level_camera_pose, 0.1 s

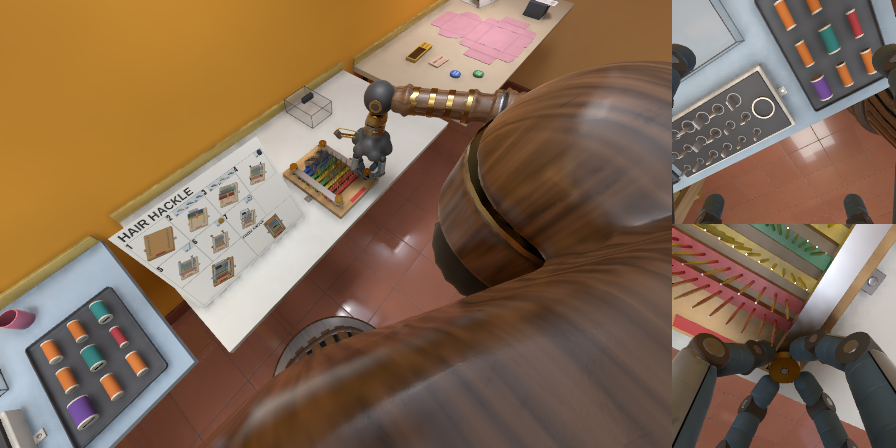R 114 701 604, 0 100 0, 84 0 55, 28, tips 0 -24 179, 24 -4 179, 4 24 178, -23 3 178. L -726 430 -99, 0 100 0, 44 0 90, 195, tips 0 110 179, 110 0 179, 0 -110 179, -110 0 179. Base. Camera 766, 0 88 48, 100 0 0
R528675401500600500584500555028t500500500i500500500m500500500r500500500 L318608225500600500544500590195t500500500i500500500m500500500r500500500 B500500500

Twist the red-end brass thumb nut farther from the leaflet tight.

R528675401500600500584500555039t500494499i506503500m498506500r494498500
